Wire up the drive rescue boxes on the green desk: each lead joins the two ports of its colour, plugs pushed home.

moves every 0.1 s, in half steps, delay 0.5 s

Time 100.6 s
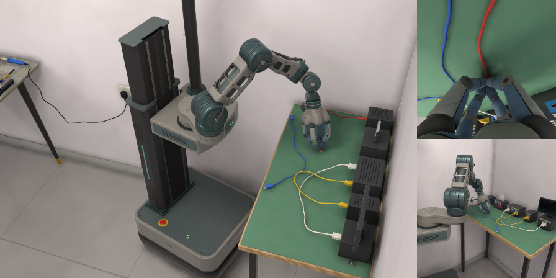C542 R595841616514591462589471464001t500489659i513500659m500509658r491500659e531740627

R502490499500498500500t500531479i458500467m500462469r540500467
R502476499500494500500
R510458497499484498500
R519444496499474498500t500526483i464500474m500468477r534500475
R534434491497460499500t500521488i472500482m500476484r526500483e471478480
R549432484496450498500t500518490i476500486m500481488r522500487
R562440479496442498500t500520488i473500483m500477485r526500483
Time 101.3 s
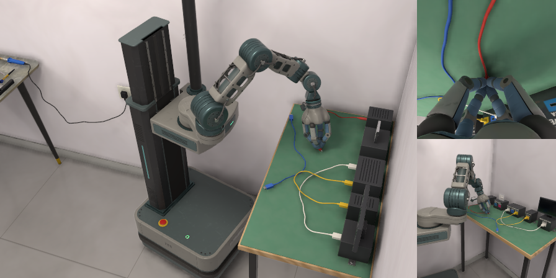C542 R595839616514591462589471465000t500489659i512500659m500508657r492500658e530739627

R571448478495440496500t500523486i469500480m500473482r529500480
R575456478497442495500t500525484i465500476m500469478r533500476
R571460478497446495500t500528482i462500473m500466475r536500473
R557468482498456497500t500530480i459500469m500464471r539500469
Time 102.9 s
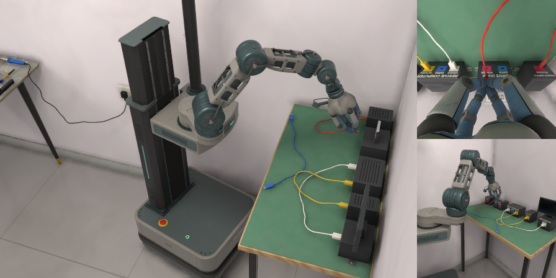C542 R623813608544588484583467544001t500489660i513500659m500509658r491500659e526733613

R500508500t500521488i471500482m500475484r527500482
R500520500501500502500t500522487i471500481m500475483r528500481
R500536500500500504500i470500481m500474483
R498552501500502504500t500523486i469500480m500473482r529500480
R500562500502502503500i469500479m500473481r530500479
R502562499502502503500i468500479m500472481
R507552496502502503500t500525484i466500476m500470478r532500476
R510536497502502503500i465500476m500469478r533500476
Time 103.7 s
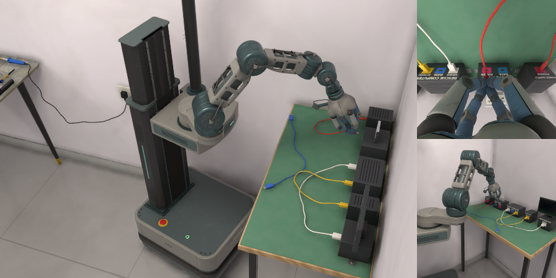C542 R623816608543589484584467544001t500489660i513500659m500509658r491500659e527734613

R513520494t500526484
R515508493e512516497
R516502495e511512498
R513500494e508510498
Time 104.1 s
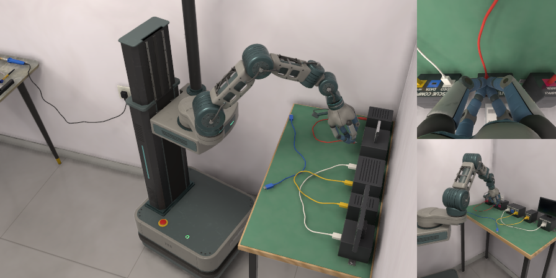C542 R623829608540590484585469542001t500489660i513500659m500509658r491500659e532738614

R511498496
R508498498
R508500498
Rt500528482i462500472m500466474r536500472
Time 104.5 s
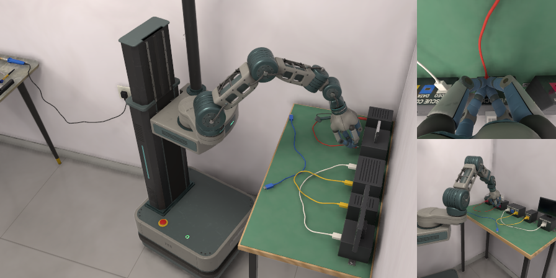C542 R626833607539591484586470542001t500489660i513500659m500508658r491500659e536741613

Rt500530479i459500468m500463470r539500468
Rt500531478i458500466m500462469r540500467
hold
R503498498499500498500
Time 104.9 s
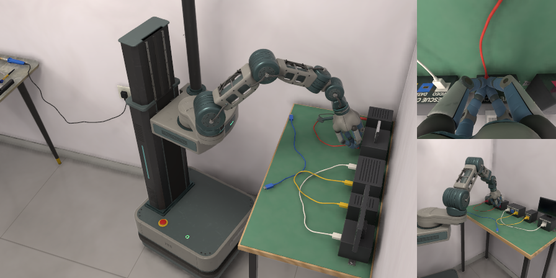C542 R628833606539591484586470542001t500489660i512500659m500508658r491500659e538743613

R506498499498500492500
R508498498493500485500
R510498497493500481500
R511498495491500477500
R511498496492500479500
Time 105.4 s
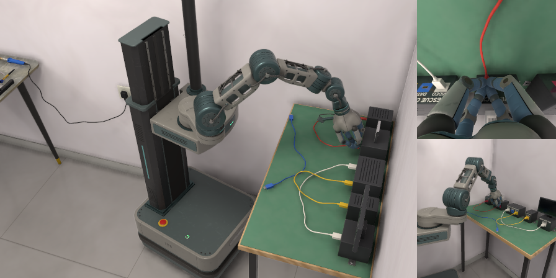C542 R628833606539591484586471542000t500489659i512500659m500508658r491500659e538743613

R515498493493500481500
hold
hold
R516496492499502494500
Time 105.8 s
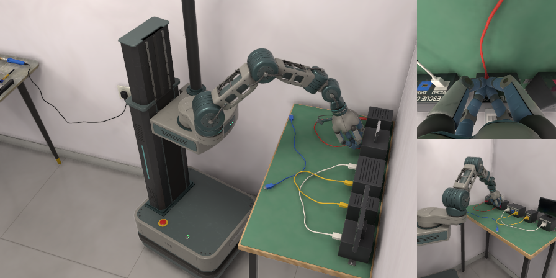C542 R629833606547586481583464543000t500489659i512500659m500508658r491500659e535742614

hold
hold
R511498496
R503498498
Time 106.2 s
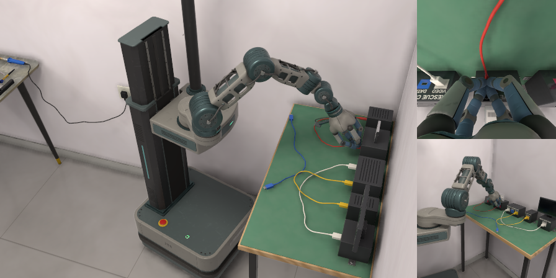C542 R629833606554582478580459545000t500489659i512500659m500508657r491500659e534742615

R497498499
R494498501
R492498502
hold
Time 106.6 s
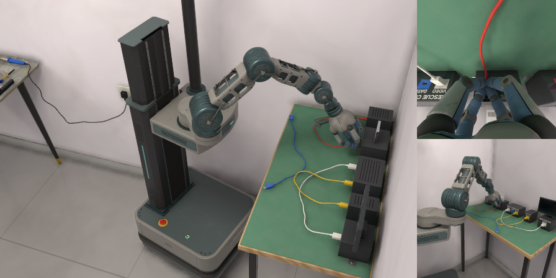C542 R629833606554581478580459544000t500489659i512500659m500508657r491500659e533742615

hold
hold
hold
R503496498
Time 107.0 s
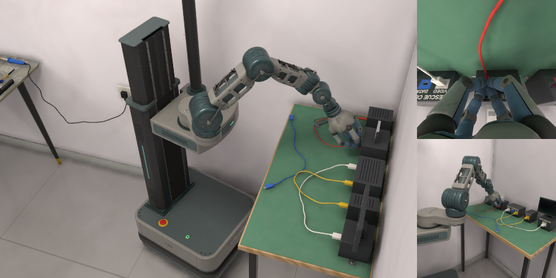C542 R628833606555580477579458544000t500489659i513500659m500508657r491500659e532742615

R510498497
R511496495
R508496498
hold
hold
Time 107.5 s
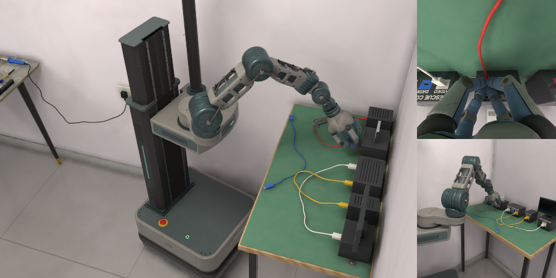C542 R628833606555580477579458544000t500489659i513500659m500508657r491500659e532741616

Rt500498497i500500498
Rt500491499i507500500
Rt500491499
Rt500490499i507500500
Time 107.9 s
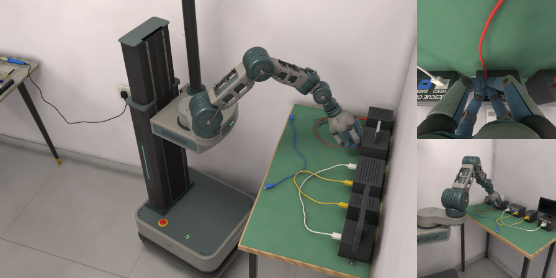C542 R628833606555581477579458544000t500489659i513500659m500508657r491500659e533742615

Rt500490500i506500499
Rt500493500i507500499
Rt500497500
hold
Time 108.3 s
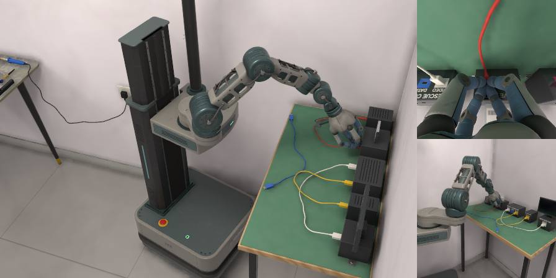C542 R629832606555580477579458544007t500482658i517500659m500508657r492500659e533742615

Rt500501500
hold
hold
R495492503500498500500t500501500m500499494r505500492
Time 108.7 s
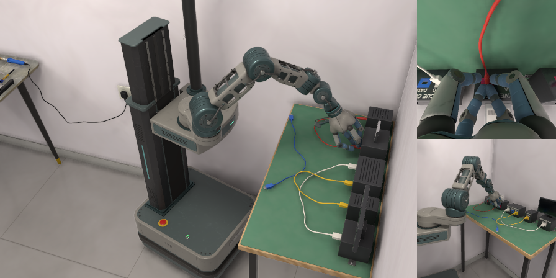C542 R629832606556580477579458544017t500473658i524500658m500508657r492500659e533742615

R487482506500494500500m500519500r481500499
R475472513499486498500
R467468522499478498500
R458470535501466497500
R449476543501454497500m500502500r498500500
R443486549500446496500
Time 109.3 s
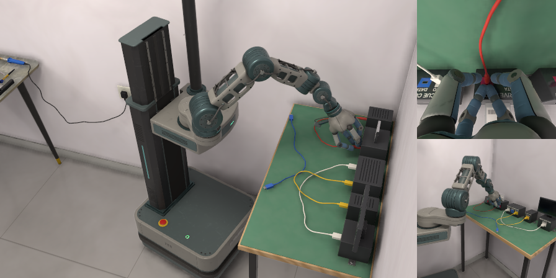C542 R628830607556580478578458546019t500474658i526500658m500512656r488500656e531740615

R443492553500442496500
R444498557502442496500m500499500r501500500
R443500556502442496500
R441500557502440496500
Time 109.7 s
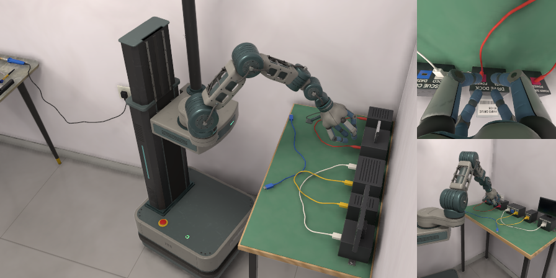C542 R619824614561579492564456563033t500474658i526500658m500527657r473500657e520734612

R443500556504440495500
R442500554505440497500
R442502554503440498500e496512479
R443502556505440497500
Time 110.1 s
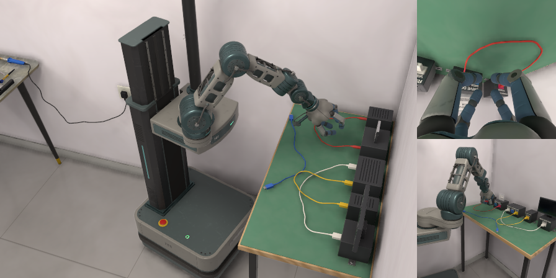C542 R607823626562576518532455583033t500474658i526500658m500526657r474500657e510730607

R443502556505440497500
R443504553506440499500
R445510552504440500500
R448516550504444500500
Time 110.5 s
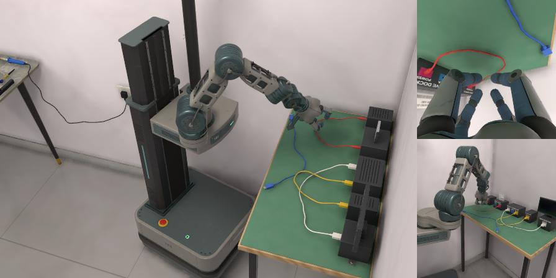C542 R594823638551574544493453588032t500474658i526500658m500526657r474500657e507730603

R454520547504448500500
R465516535504458500500
R475512524503472501500
R486508511503486501500
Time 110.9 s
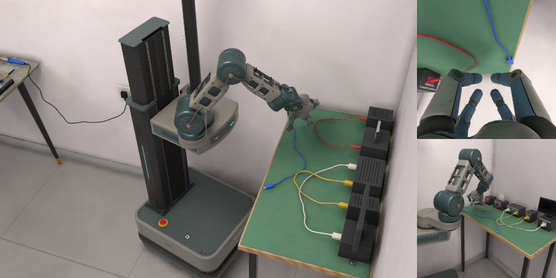C542 R582824651529572564456451575032t500474658i526500658m500526657r474500657e511734600

hold
hold
hold
hold
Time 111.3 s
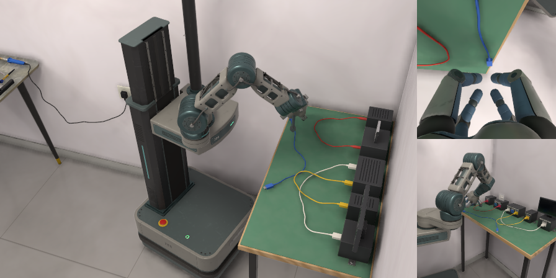C542 R573827659508570571435450557032t500474658i526500658m500526657r474500657e519738601

hold
hold
R501508506
R502518511500498500500
R502528515
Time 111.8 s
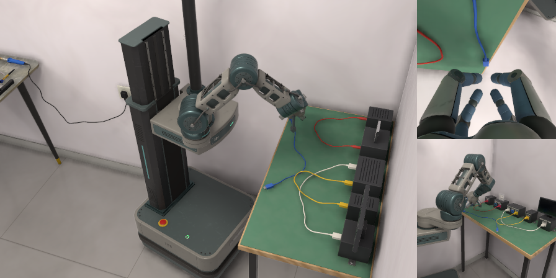C542 R572828659507569572434449556032t500474658i526500658m500526657r474500657e519739601

R504534514500498500500
R502536515
R503534512500498500500
R501528509e509520504
R500522504
R499516503
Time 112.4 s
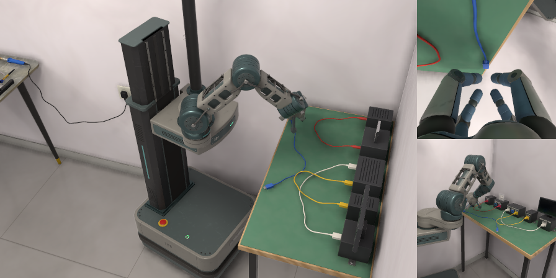C542 R573832661506569572434449555032t500474658i526500658m500526657r474500657e523741602

R501512502
hold
hold
hold
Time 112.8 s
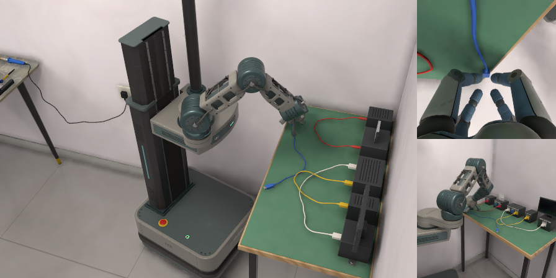C542 R573839664505569572433449554032t500474658i526500658m500526657r474500657e526745603

hold
Rt500498500
hold
hold
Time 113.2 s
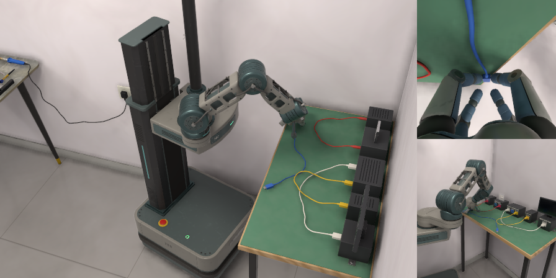C542 R573841664505569572433449554032t500475657i526500658m500526657r474500657e527746603

Rt500498501
hold
Rt500500501i496500499m500498500r502500500
R500502500t500504500i494500499m500495500r505500500
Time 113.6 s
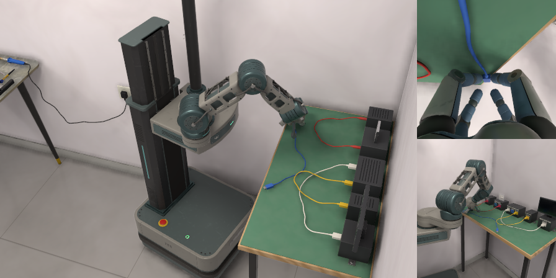C542 R573841664505569572433449554032t500475657i526500658m500526657r474500657e527746603

R500504500t500504500
R500504500t500499500i499500500m500495500r505500500
R500504500m500495500r505500500
R500506500t500504498i492500496m500495497r506500497
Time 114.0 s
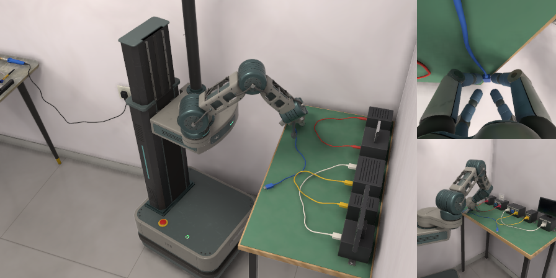C542 R573841664505569572433449554032t500475657i525500658m500525657r475500657e527746603

R500506500t500509496i484500492m500488493r512500493
Rt500513494i478500488m500483489r517500489
Rt500512495i479500489m500486492r514500492
Rm500491495r509500495
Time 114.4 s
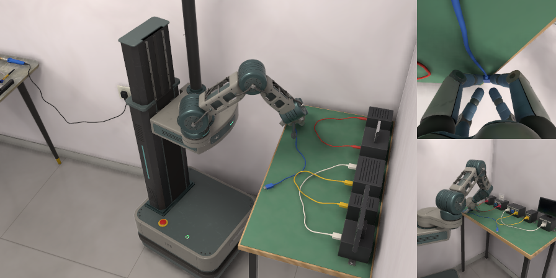C542 R573841664505569572433449554024t500477657i523500658m500520657r480500657e527746603

hold
hold
R500492500500502500500t500513494i476500487m500489493r511500493
R502480499500506500500t500516492i472500484m500485491r515500491
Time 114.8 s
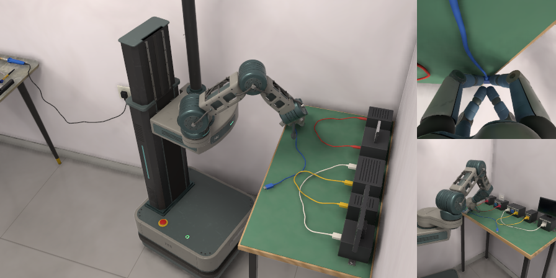C542 R573842664505569572433449554011t500479656i521500657m500510652r490500652e527747603

R505462497499514498500t500514494i475500487m500488493r512500493
R508450493500524500500t500509496i484500492m500496498r504500498
R517442485500536500500t500507497i486500494m500498499r502500499
R525444480500546500500t500507497i487500494m500499499r501500499
R533452473500552500500t500509496i484500492m500495497r504500497
R540462466500556500500t500511495i480500490m500492496r508500496
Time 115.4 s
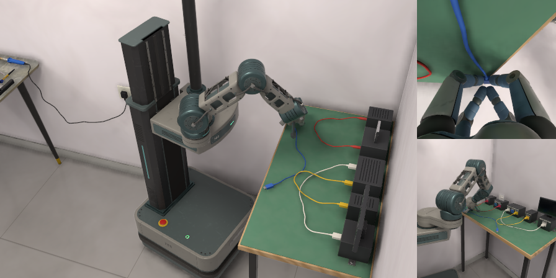C542 R574839664507569572435449556011t500480656i520500656m500509652r491500652e524743603

R549474461500556500500t500513494i478500488m500490494r510500494
R551484457500558500500t500515493i475500486m500488492r513500492
R555492455500558500500t500516492i473500484m500485491r515500491
R556494454497558499500t500517491i472500483m500484490r515500490
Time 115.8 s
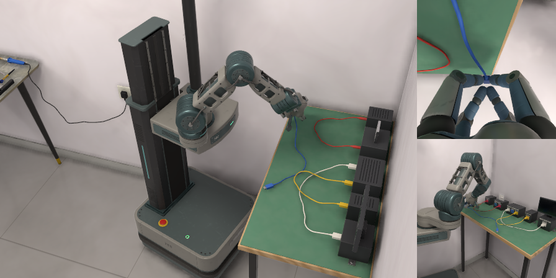C542 R578827660527569567453449572013t500479656i521500657m500511652r489500653e511734604

R559496455497558499500m500485490r515500490
R557496456499558498500i472500483e506504529
R556496454500558500500e511512530
R558496453498558501500
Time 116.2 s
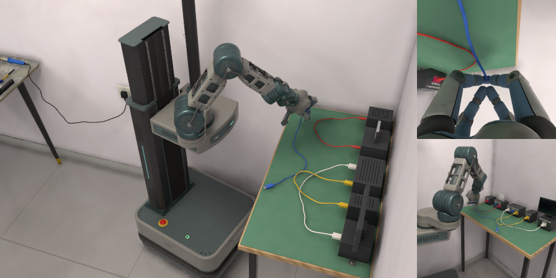C542 R589822651552569550487449585011t500479656i520500657m500510652r491500652e504729607

R558496453497560499500
R557496456497558499500
R555496460499556498500
R552498462500552500500
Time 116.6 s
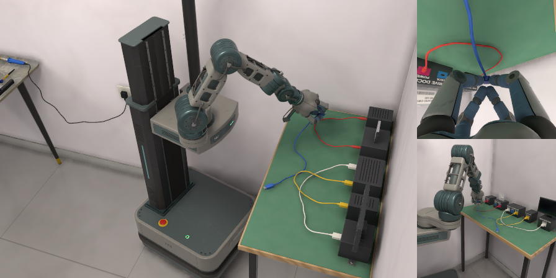C542 R602821641568569524523449583010t500480656i520500657m500509652r491500652e505729612

R540500469498540501500
R527498479498528501500
R512500488498516501500t500514493i475500485m500488492r512500492
Rt500512494i477500487m500491494r509500494
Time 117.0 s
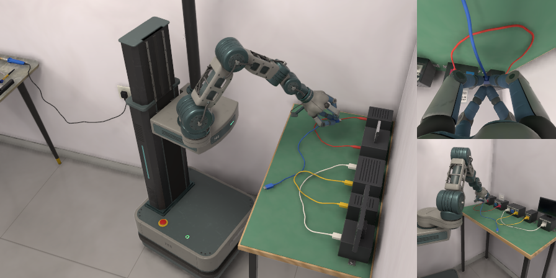C542 R614820630572569494555449567010t500480656i520500657m500509652r491500652e513733619

R500502500t500506497i486500493m500499499r501500499
R500500500499500498500t500506498i487500494m500499500r501500500
hold
hold
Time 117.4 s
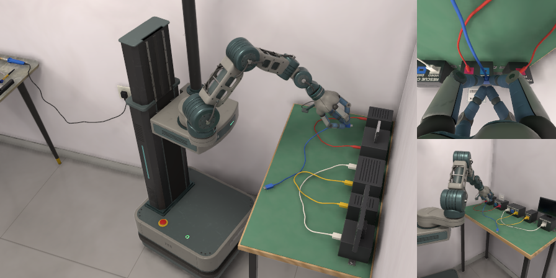C542 R621820624568570477569449551010t500480656i520500657m500509652r491500652e520736623

hold
R506512499
R513528494
R521544492501498502500
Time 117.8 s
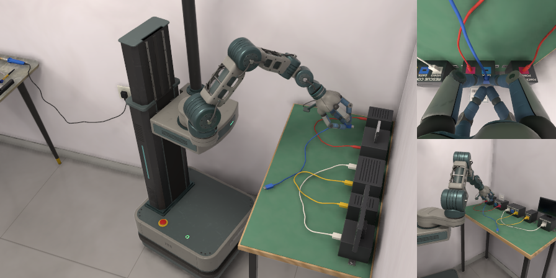C542 R622820623568569475571449549014t500478657i520500657m500511653r489500653e521736624

R525550492
R527544491t500509496i486499493m500496497r504500497
R525536492t500511495i483499491m500493496r507500496
R523520491t500510496i485499493m500495498r505500498
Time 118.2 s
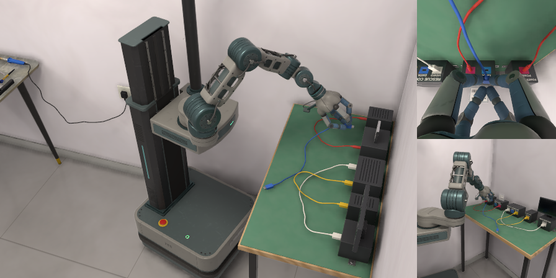C542 R622821623568569475571449549014t500478657i520500657m500511653r489500653e522737624

R518508491t500508497i488499494m500498499r502500499
R517500494i487499494
R515498493i487499494
R510500497i487499494
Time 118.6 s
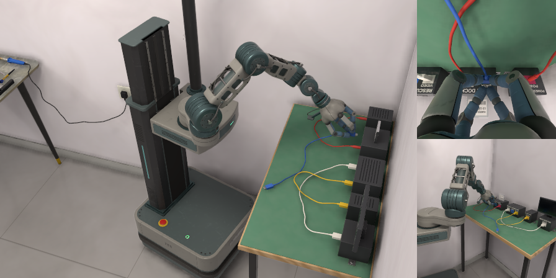C542 R628831621567570475571450550014t500478657i520500657m500511652r489500653e530744625

R510500497t500510495i485499492m500495497r505500497
Rt500512494i482499490m500492495r508500495
Rt500514494i479499489m500489494r511500494
Rt500515493i476499487m500487492r513500492
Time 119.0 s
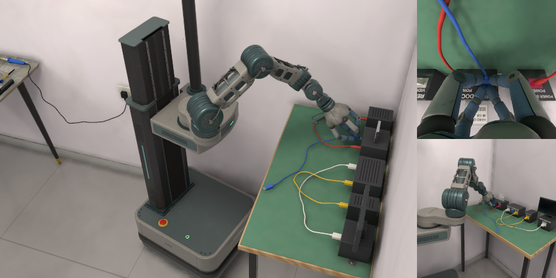C542 R632833620567570475571450550014t500478657i520500657m500511653r489500653e533745624

Rt500517492i474499485m500485491r515500491
Rt500518491i473499484m500484490r515500490
R508500498501500497500t500522487i467499478m500478484r521500484
R510500497500500496500t500523487i465499477m500477483r523500483
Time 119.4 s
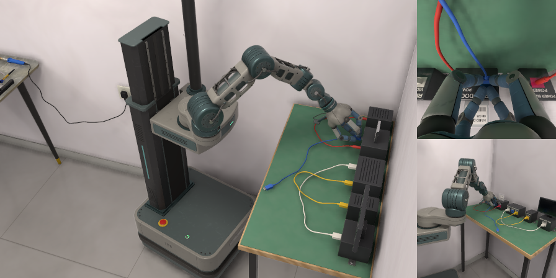C542 R632833619567570476571450550012t500479656i520500656m500510652r490500652e533745624

R513500494499500494500i465499476
R517500494498500492500i465499476
R519500493498500492500i465499476
R519498493499500494500i465499476
R519498493499500494500
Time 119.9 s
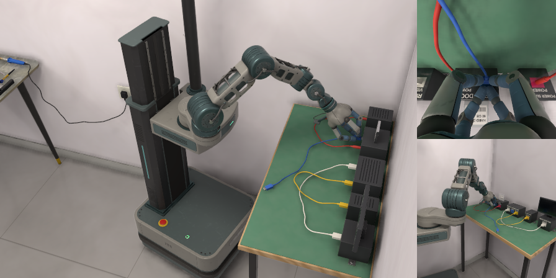C542 R633833619567570476570449550010t500480655i520500656m500509652r491500651e533745624

hold
hold
R511498496
R505498497
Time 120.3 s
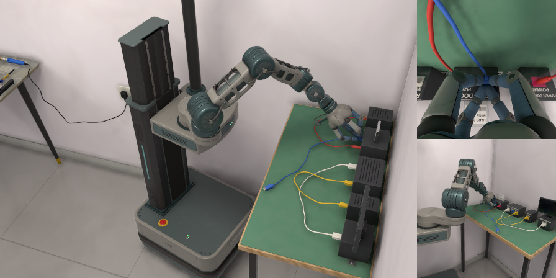C542 R634833619569568475569448550010t500480655i519500656m500509652r491500651e534746624

R500498500
R494498501
Re491506501
hold
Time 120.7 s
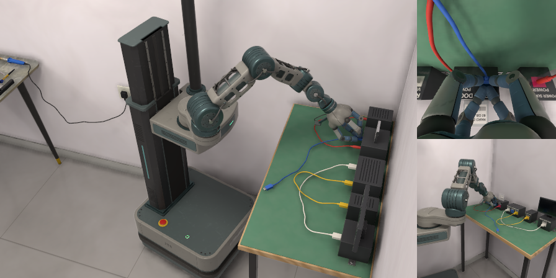C542 R634833619570567475569448551010t500480655i519500656m500509652r491500651e534746624

hold
hold
R500498500
R502498499
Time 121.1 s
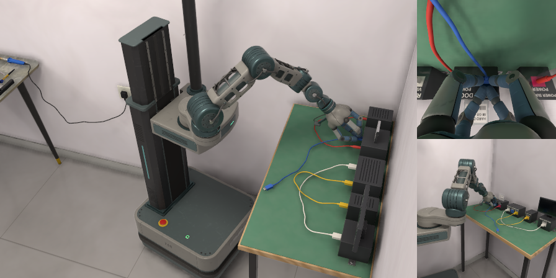C542 R633833619571566475568447551010t500480655i520500656m500509652r491500651e533746625

R503498498t500521489i467500479m500480486r520500486
Rt500522488i466500477m500479484r521500484
Rt500523487i464500476m500477483r523500483
hold
hold
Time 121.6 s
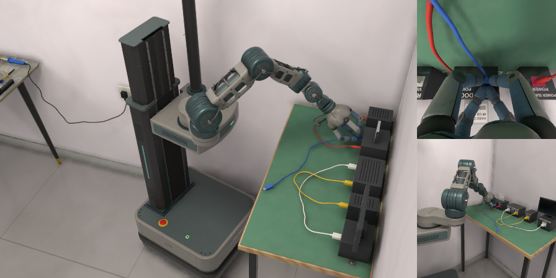C542 R633833619571566475568447551010t500480655i520500656m500509652r491500651e533747625

Rt500492500i506500499
Rt500489500
R502500499t500487500i506500499
Rt500492500i506500499
Rt500503500i506500500
Rt500506501i503500501
Ri501500502
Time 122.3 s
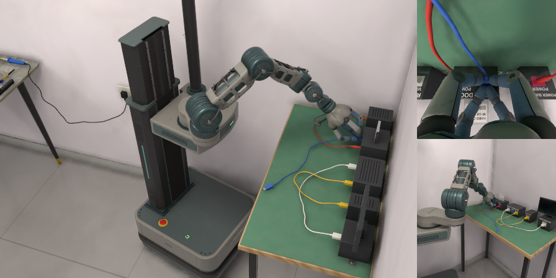C542 R634833619571566475568447551016t500474655i523500656m500509652r491500651e533747624

Rt500501502i499500502
hold
hold
hold
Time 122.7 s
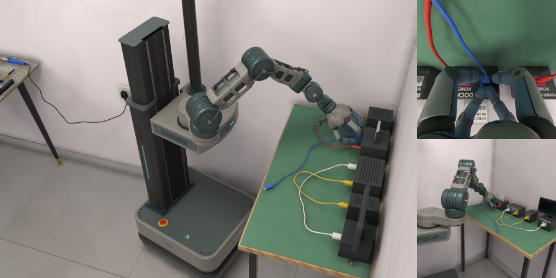C542 R634833619571566475568447551020t500470655i529500655m500509652r491500651e533747624

hold
R494492501500502500500t500502500i497500500m500517506r483500506
R486482504500504500500m500518506r482500506
R472470503500512500500i498500500
R458464497500520500500
R441466484501532502500
R425472473499544503500
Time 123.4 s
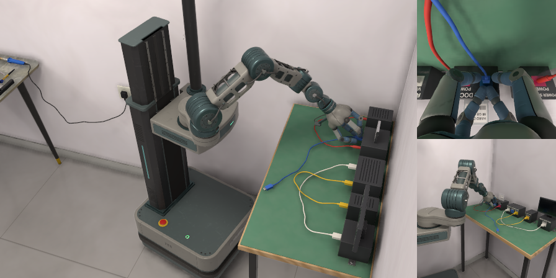C542 R634833619571566474568447551018t500472658i528500657m500509652r491500652e533747624

R414480466499552503500
R409488462501558502500m500499500r501500500
R406496456501560502500
R404498457501560502500
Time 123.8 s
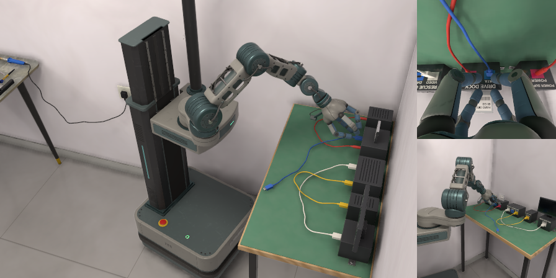C542 R627826619568566467573447543033t500474658i526500657m500526657r474500657e529743626

R404498457499558503500
R403498456499558503500e494510506
R403500456501560502500e498510501
R403500456501560502500
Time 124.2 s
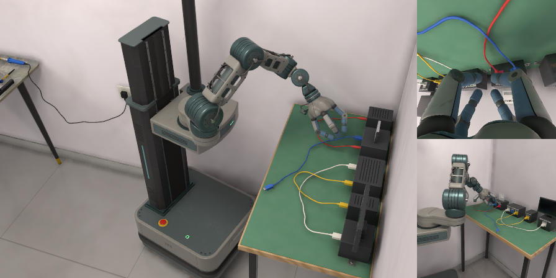C542 R605823609547567443585447508033t500474658i526500657m500526657r474500657e523740631

R404500457501560502500r499500500
R405500455501560502500
R409498457501556502500
R416498462501552502500m500501500
